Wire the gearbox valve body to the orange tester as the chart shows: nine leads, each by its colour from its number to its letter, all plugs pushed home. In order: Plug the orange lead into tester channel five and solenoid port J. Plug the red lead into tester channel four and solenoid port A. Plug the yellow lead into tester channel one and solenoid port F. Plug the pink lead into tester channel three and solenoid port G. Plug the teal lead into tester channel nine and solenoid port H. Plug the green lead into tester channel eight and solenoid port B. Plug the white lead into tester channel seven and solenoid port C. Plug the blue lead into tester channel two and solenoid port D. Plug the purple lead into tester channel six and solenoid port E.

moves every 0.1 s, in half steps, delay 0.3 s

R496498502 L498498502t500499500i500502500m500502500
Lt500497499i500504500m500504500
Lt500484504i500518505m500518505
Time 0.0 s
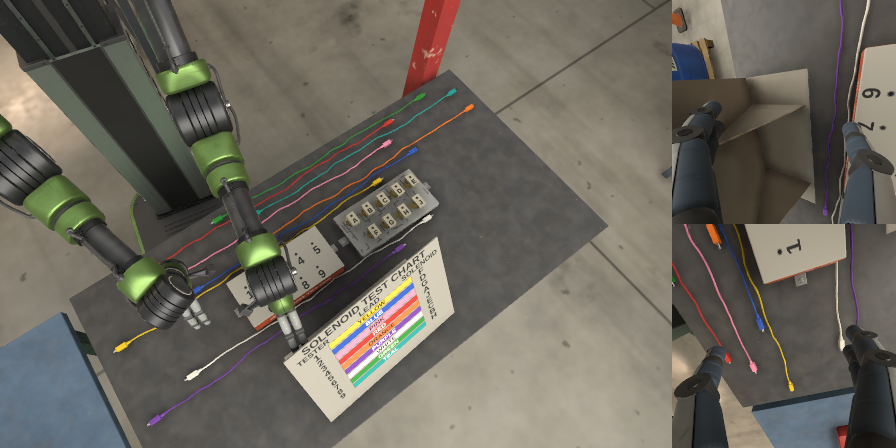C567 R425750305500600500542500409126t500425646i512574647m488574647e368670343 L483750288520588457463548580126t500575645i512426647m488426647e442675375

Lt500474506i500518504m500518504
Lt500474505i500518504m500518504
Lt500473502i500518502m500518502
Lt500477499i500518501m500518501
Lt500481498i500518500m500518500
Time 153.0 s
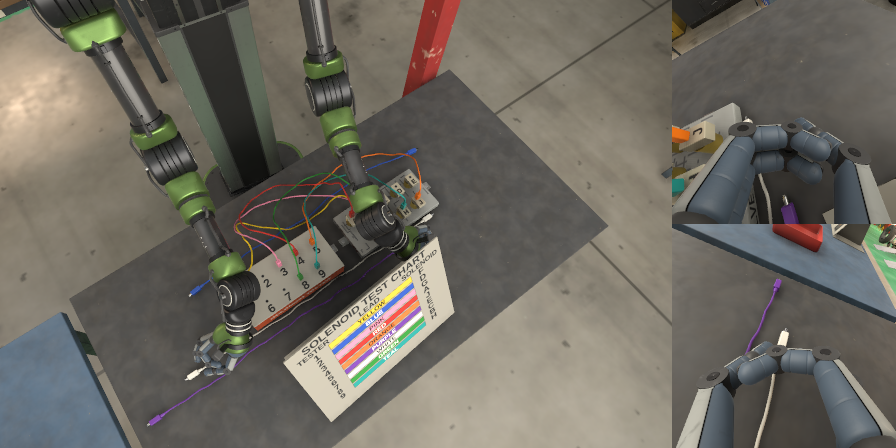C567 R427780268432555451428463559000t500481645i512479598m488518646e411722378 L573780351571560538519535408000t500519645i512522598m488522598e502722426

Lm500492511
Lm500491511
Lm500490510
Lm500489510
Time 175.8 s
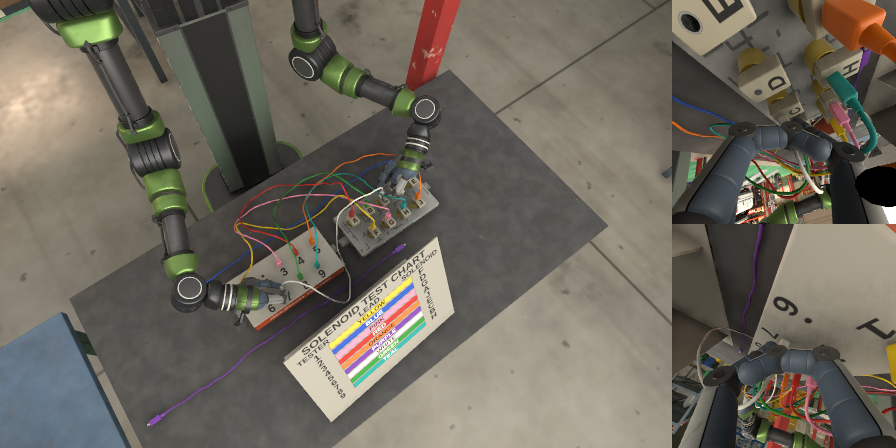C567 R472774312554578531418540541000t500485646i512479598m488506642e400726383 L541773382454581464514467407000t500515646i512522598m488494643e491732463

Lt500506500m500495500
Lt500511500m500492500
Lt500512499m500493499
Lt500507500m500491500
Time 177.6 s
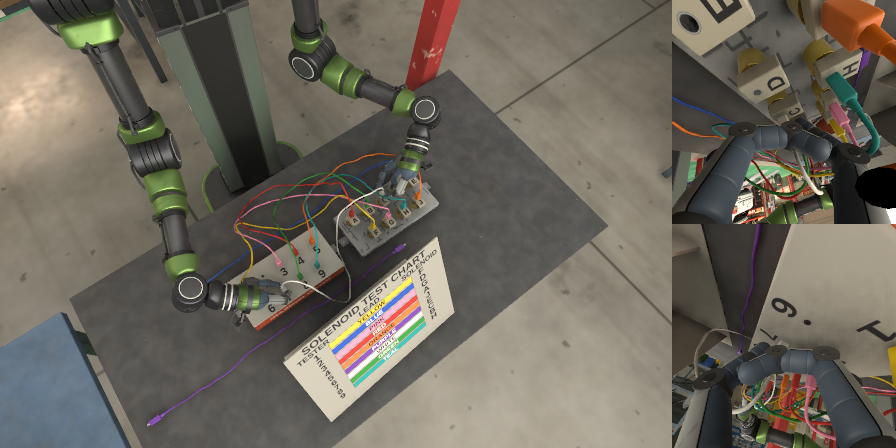C567 R472775313554579531418540542004t500475645i512479598m488515643e400726384 L542773382454581465514468406000t500519646i512522598m488482647e491732463

Rt500504500m500499501
R500500500m500498502
Rm500497502
hold
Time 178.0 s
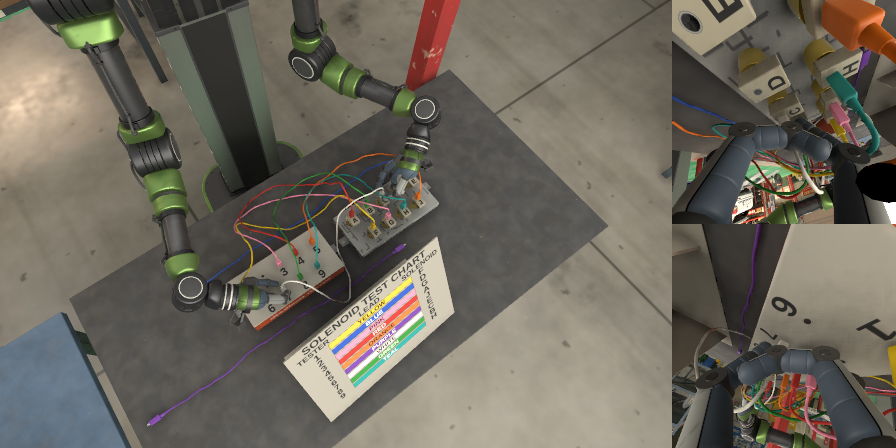C567 R472775313554579531418540541002t500479646i512479598m488519646e400726384 L541773382454581465514468406000t500519646i512522598m488482647e491732463

hold
Rm500502501
Rm500505500
R498494498m500508499 L502496500
R498488494m500507498 L508492500
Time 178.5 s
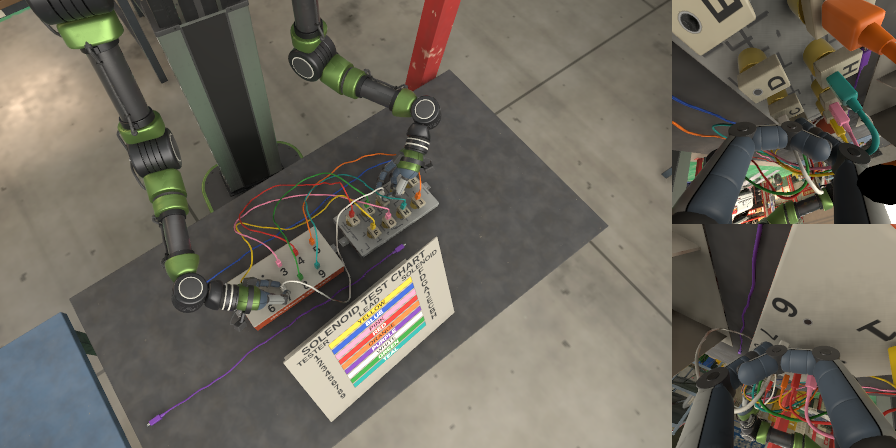C567 R472775312554579531418540541000t500480646i512479598m488515647e400726384 L541773382454581465514468406000t500519646i512522598m488482647e491732463

R494470488m500507498 L514476502
R490446484m500501500 L520454506
R486420486m500498501 L520424510
R484396492m500496501 L512398512
R484388500m500496501 L506384512
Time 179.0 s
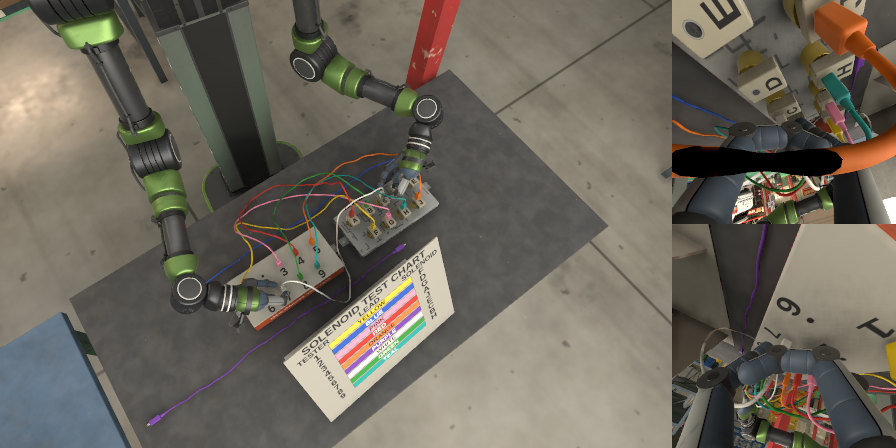C567 R471772311554579531418540542003t500480646i512479598m488522645e400726383 L543771382454581465514468406000t500519646i512522598m488482647e492732463

R484392504 L500386512
R486412506 L498406512
R490436504 L498430508
R494460504 L498456506
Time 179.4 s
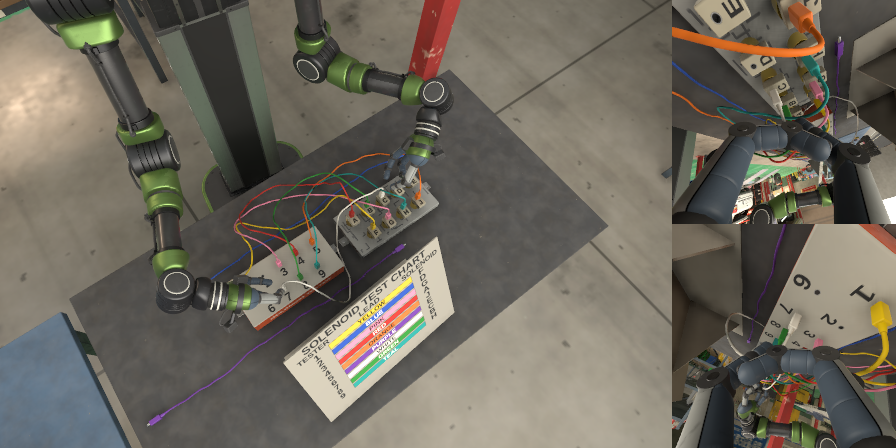C567 R469757310554579530418540541001t500480646i512479598m488519646e400726383 L545756383454582465514467407000t500519646i512522598m488482647e494732462

R498478502
R498490502
L498496502
hold
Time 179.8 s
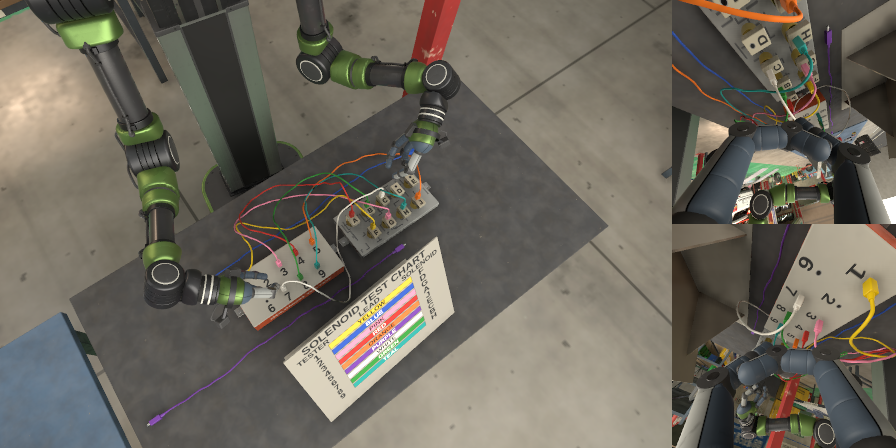C567 R468747310554579530418540542001t500480646i512479598m488518647e399725382 L545745384454582465514468406000t500519646i512522598m488482647e496731461

hold
R496496504498500502500 L500498504502500498500
R490494506494500506500 L500496510504500494500
R480492508488500512500 L504494518510500486500
R470490512482502520500 L506492528516500478500
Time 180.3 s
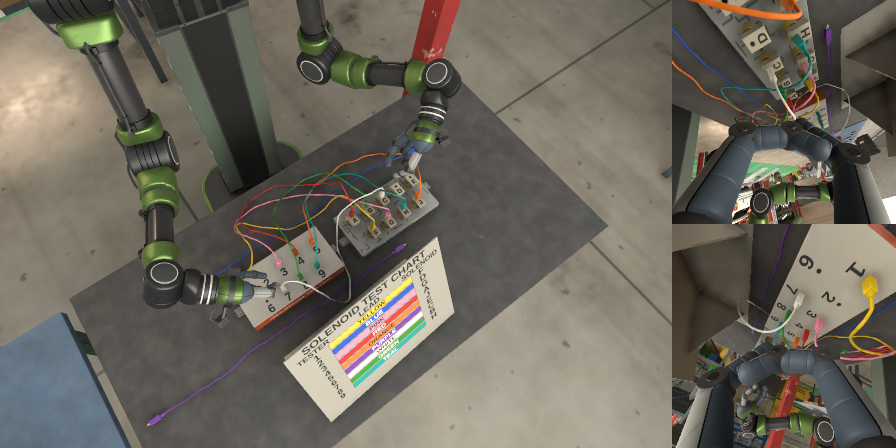C567 R468746310554579531418540541001t500480646i512479598m488518647e399725382 L545744385454581465514468406000t500519646i512522598m488482647e496731461

R458490518476502526500 L508492538522500470500
R450492522472502532500 L510496544526500466500
R446498524470502534500 L510502548528498464500
R442504524468502536500 L512508550528498462500
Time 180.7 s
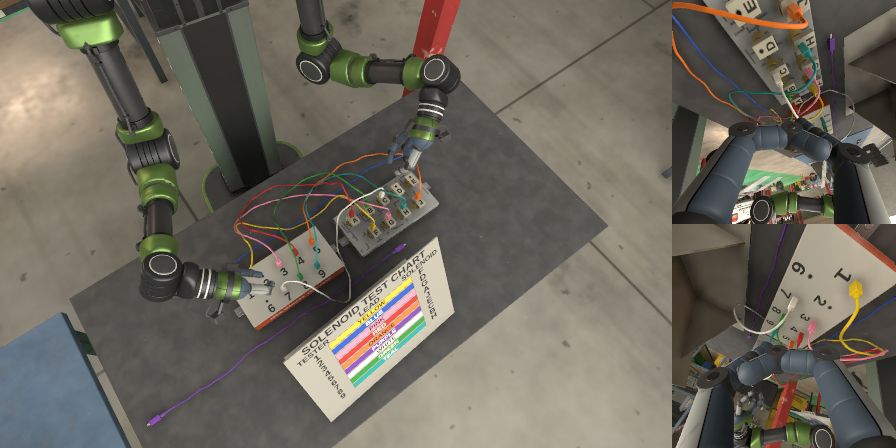C567 R465746311548584525416537539001t500480646i512479598m488518647e399726384 L546743387460587470512472405000t500519646i512522598m488482647e496731461

R442508524468504538500 L512514550530500462500
R442512524468504538500 L512518550530500460500
R444516524468504538500 L512522546530500460500
R444520522468502538500 L512526546530500462500
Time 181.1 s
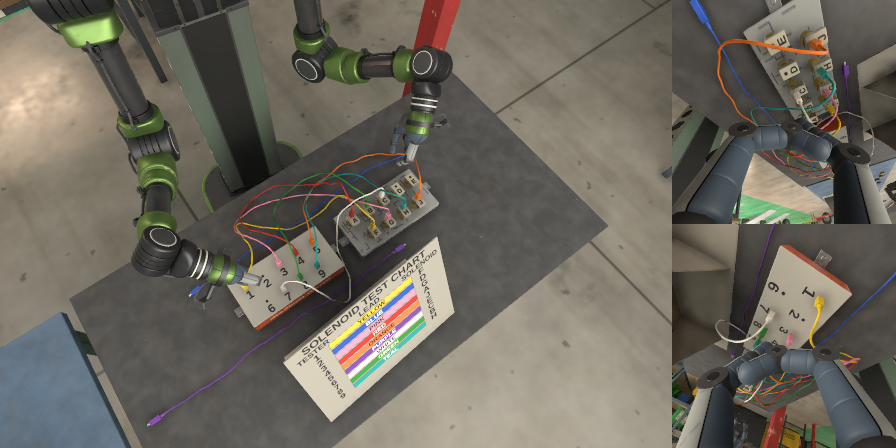C567 R456746314532594509410527535001t500480646i512479598m488518647e398728391 L548744395478596483509485402000t500519646i512522598m488482647e493732462

R446524522468502538500 L512528542530500462500
R448526522468502538500 L512532542530500462500
R448530524468502538500 L512534538530500462500
R450532522468502538500 L512536536530502462500
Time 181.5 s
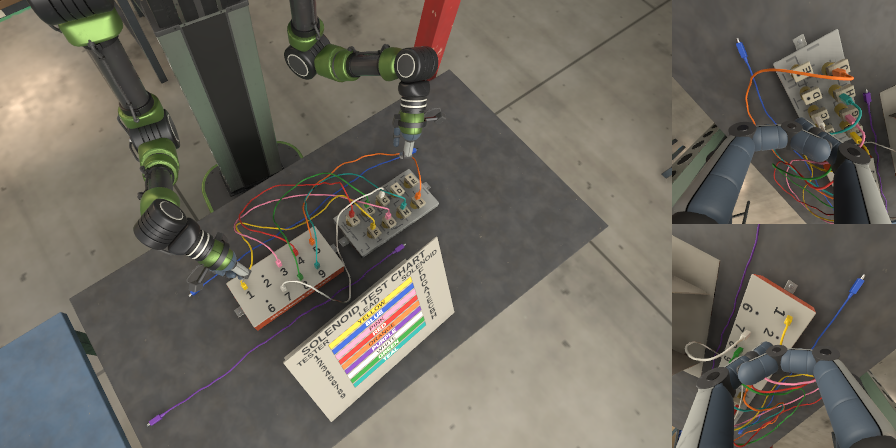C567 R447749317512599492407514533001t500480646i512479598m488518647e395730400 L551748403499600499507500400000t500519646i512522598m488482647e488732465

R450536524468502538500 L510540534530502460500
R452538522468502538500 L508542534528502460500
R454542522468502538500 L506546534526504458500
R456544520468502538500 L504548534524504456500
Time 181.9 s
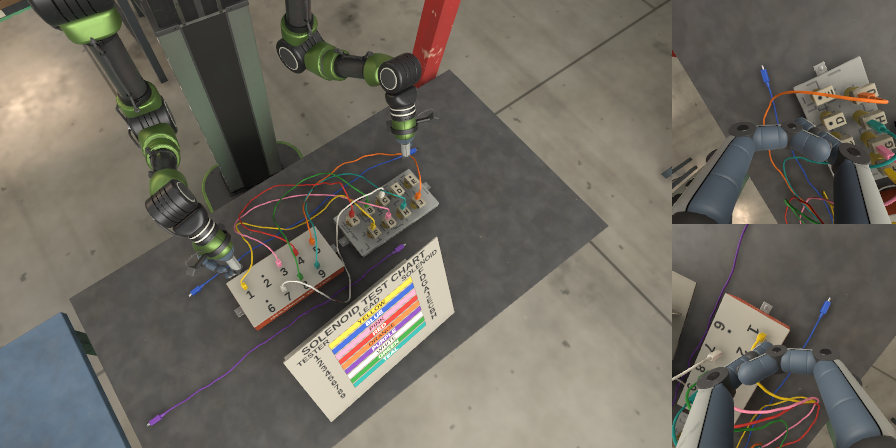C567 R438754320491596475406500533001t500480646i512479598m488518647e392732411 L553754409519597516508515401000t500519646i512522598m488482647e483731470

R458548520470500538500 L502552534522506456500
R460550520470500536500 L500554534520508456500
R462552520470498536500 L500556532518510456500
R466554520468498536500 L498558530518512454500
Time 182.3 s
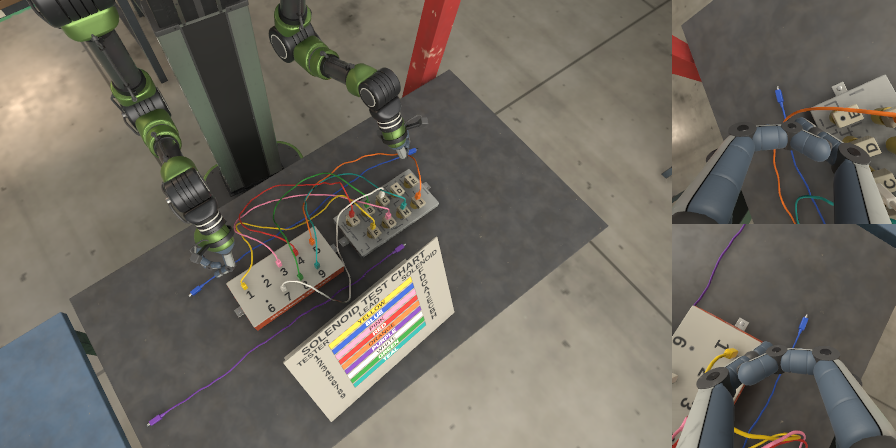C567 R430760323472587459407487536001t500480646i512479598m488518647e386731421 L555761414541587529511527404000t500519646i512522598m488482647e477730477

R470558520468498538500 L498560526516514454500
R476562516470498538500 L498560522516514456500
R486562508472498536500 L498556516512516460500
R494558502476498532500 L498552510510514464500
